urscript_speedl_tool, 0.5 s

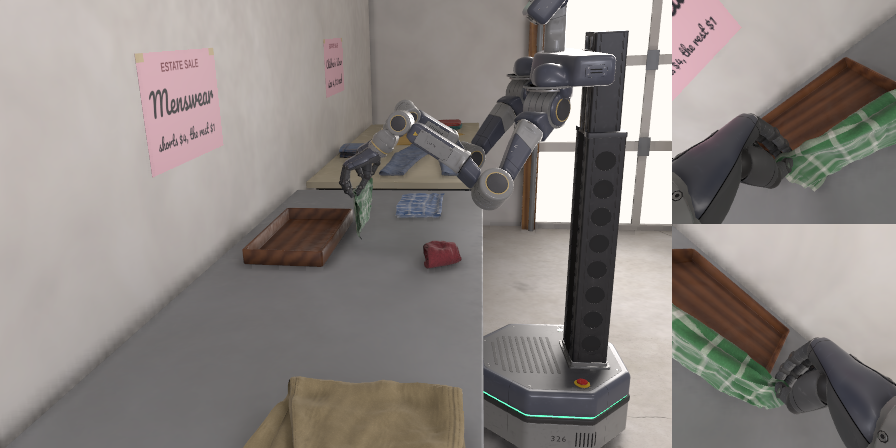R 78 439 1905, -8 100 2, -98 -9 17, 0, tips 15 43 122, 21 56 124, 4 56 124, -12 54 122, -27 57 109. L 36 430 1677, -9 100 2, 98 9 -17, 0, tips 16 -44 122, 21 -57 124, 4 -58 124, -13 -55 122, -28 -57 109. Base. Camera 1357, -2 30 95, 100 5 0

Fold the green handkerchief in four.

speedl(in_tool([-0.008, -0.007, 0.027, -0.05, 0.00, 0.00]), a=5) # right
rq_move(255) # right
set_thumb([0.000, 0.000, 0.000]) # right
set_index([0.000, 0.000, 0.000]) # right
set_middle([0.000, 0.000, 0.000]) # right
set_ring([0.000, 0.000, 0.000]) # right
set_little([0.000, 0.000, 0.000]) # right
speedl(in_tool([0.009, 0.008, 0.028, 0.05, 0.00, 0.00]), a=5) # left
rq_move(255) # left
set_thumb([0.000, 0.000, 0.000]) # left
set_index([0.000, 0.000, 0.000]) # left
set_middle([0.000, 0.000, 0.000]) # left
set_ring([0.000, 0.000, 0.000]) # left
set_little([0.000, 0.000, 0.000]) # left
set_base([0.000, 0.000, 0.000])
